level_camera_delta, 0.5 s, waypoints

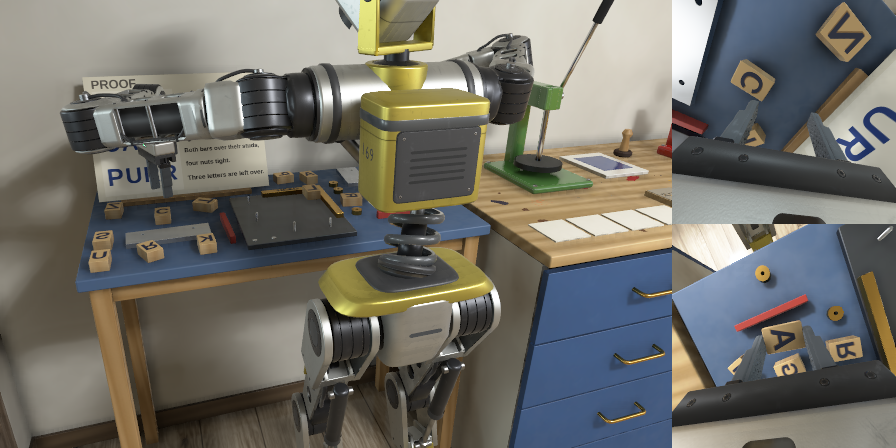R 140 410 1196, 6 94 -34, -99 1 -15, 49. L -406 430 1164, 1 100 0, -63 1 78, 66. Base. Camera 490, 1 41 91, 100 -1 0

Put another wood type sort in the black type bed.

R361504523501593501490 L393500474500546501500 B500500500
